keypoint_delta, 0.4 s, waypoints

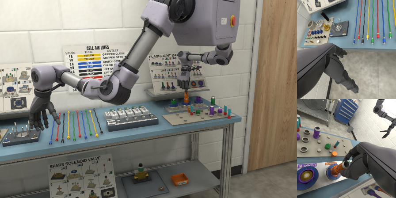R 244 416 1600, 0 100 0, -34 0 -94, 12, tips 15 27 125, 22 65 126, 5 44 74, -11 40 66, -27 38 59. L -432 380 963, 32 93 -19, 78 -37 -51, 96, tips 15 12 123, 26 -105 124, 5 -106 125, -16 -106 122, -40 -102 103. Base. Camera 1402, -1 28 96, 100 3 0

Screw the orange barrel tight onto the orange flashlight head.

R503501503507501480493501522t502511497i499489497m500500495r500500495l500500496 L501500500499501500499500500 B500500500
